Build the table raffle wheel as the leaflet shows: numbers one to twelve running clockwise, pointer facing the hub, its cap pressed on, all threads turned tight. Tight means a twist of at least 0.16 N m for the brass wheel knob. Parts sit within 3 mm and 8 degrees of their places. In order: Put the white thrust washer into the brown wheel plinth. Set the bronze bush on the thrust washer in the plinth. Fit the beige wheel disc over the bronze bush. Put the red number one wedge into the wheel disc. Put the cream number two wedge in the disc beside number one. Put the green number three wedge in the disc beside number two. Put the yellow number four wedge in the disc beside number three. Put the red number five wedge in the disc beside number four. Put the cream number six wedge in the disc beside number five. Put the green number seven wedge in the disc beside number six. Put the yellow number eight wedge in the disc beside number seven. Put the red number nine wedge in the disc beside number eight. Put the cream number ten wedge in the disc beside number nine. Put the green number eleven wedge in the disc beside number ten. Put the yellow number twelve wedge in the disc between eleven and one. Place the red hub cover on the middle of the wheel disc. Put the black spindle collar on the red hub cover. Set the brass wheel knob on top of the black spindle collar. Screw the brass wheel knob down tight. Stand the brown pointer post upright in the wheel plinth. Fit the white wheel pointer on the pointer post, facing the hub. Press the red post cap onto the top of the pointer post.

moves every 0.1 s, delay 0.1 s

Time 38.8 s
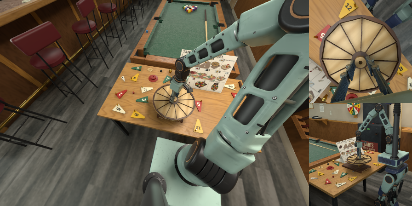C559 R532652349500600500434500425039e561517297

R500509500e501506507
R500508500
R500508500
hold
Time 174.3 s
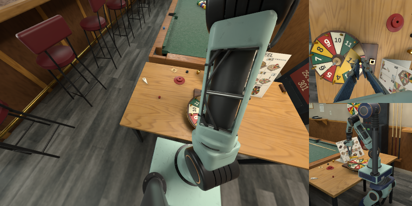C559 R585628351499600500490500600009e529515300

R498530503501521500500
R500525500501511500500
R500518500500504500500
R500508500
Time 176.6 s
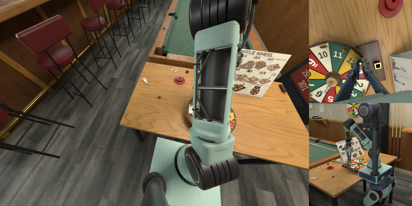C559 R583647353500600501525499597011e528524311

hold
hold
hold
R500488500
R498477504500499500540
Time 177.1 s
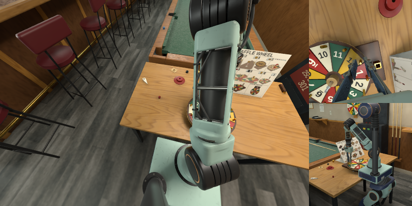C559 R583647353500600501525499597026e528524311

R487481521500496500540
R476491539500493500540
R469500550499492500535e485519517
R468504553500492500500e485524522
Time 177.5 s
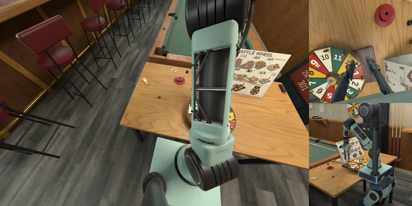C559 R578640362499600501519499598049e524523310

R467508553500492500500
R468510553501493500500
R469511553501493500500
R472512547501494500500
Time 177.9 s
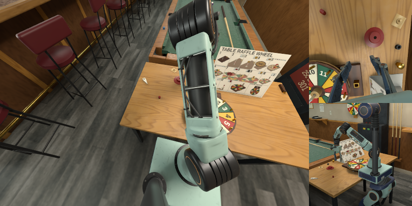C559 R564643386500600500507500600071e519535321

R475513540501494500500
R481513531501495501500
R489512519501496501500
R495511510
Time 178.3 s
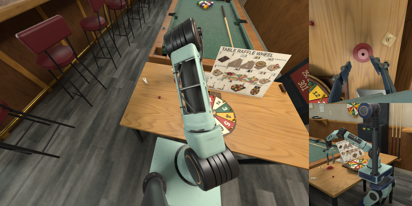C559 R553648403500600499498501600071e519548329

R498506504501499500500
hold
R501500500
hold
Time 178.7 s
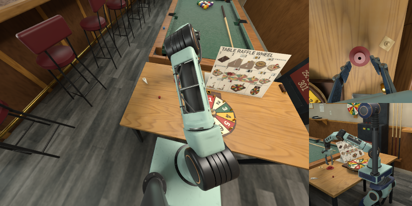C559 R552651406500600499496501600071e519551331

hold
R500508499
R499515498
R499519498
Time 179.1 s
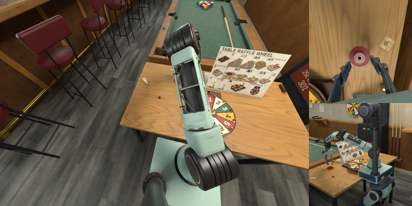C559 R552652406500600500496500600071e519551331

R499518499
R500514500
R500509500
hold
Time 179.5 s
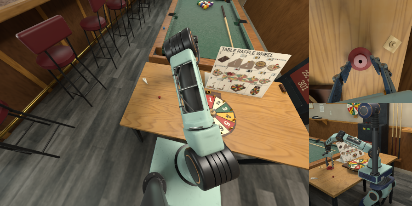C559 R551660405500600500496500600071e519554332

R500501500
R501500500501500500466
hold
hold
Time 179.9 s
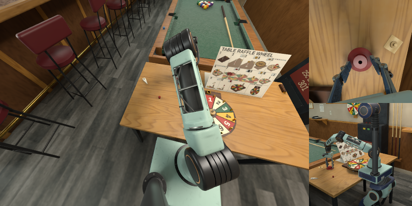C559 R551661405500600500496500600069e519555332

hold
hold
hold
hold
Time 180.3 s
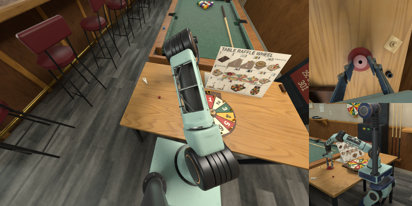C559 R551661405500600501496499600050e519554332

hold
R500488499500499500500
R502476495500497500500e497487493
R506465485500495500500
R511462474499494500500
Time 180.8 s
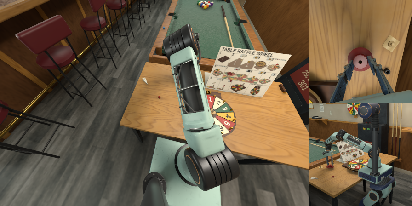C559 R552654404500600501493499600050e519551331

R517463463499493500500
R520468456499492500500
R521473451499492500500
R522477448499492500500
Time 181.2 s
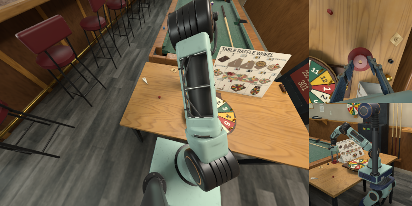C559 R559638386500600501482499598050e519533319

R523481447498492500500
R524483446498492500500e509471468
R525485446499492499500
R524487446499492499500
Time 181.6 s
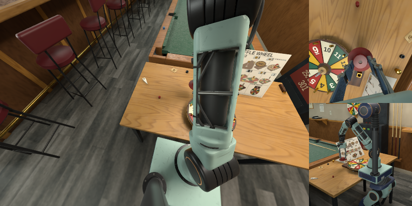C559 R569631363500600501470499595050e523518304

R524489445498492500500
R525491444498492500500
R523494448499492500500
R522497450499492500500
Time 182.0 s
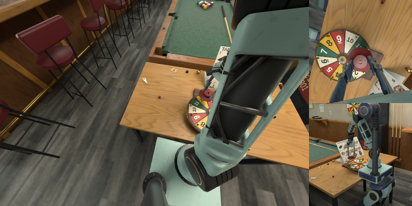C559 R579626339500600501458499591050e530508287

R519501457499493499500
R515504466499493499500
R509508480499494499500
R505509491499497500500
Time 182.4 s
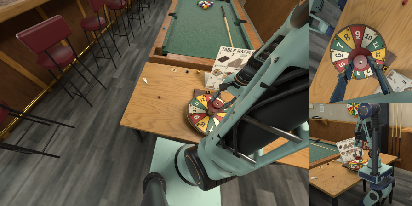C559 R586627322500600501448499585050e536503274

R502506497
hold
R500500500
hold
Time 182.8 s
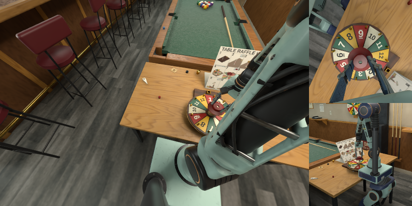C559 R587629320500600500447500585050e537504275

hold
hold
R501503501
R501507502
R500512502
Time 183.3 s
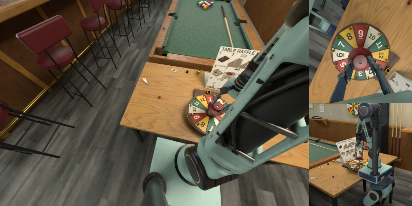C559 R587630321500600500447500585050e537504276

R500515500
R500515500
R500514500
R500512500e498505513
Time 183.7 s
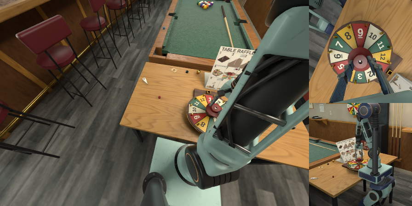C559 R587636321500600500447500585050e537506282

R500511499
R500510500
R500510500
R500510500
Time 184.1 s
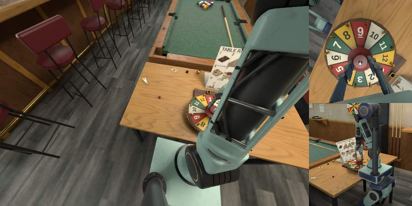C559 R587641321500600500447500585050e537508288

R500508500
R500506500
R500505500
hold
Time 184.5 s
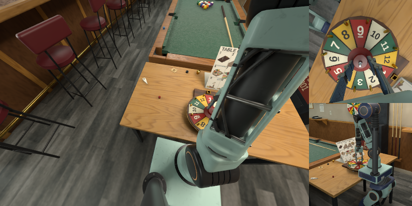C559 R587645321500600500447500585050e538509291

hold
hold
R500501500500500500517
hold
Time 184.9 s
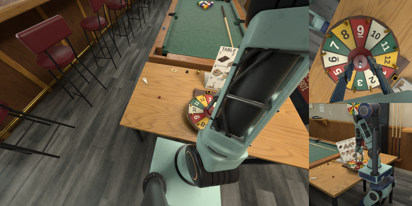C559 R588645321500600500447500585050e538510291

hold
hold
hold
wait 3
R499487500500499500500
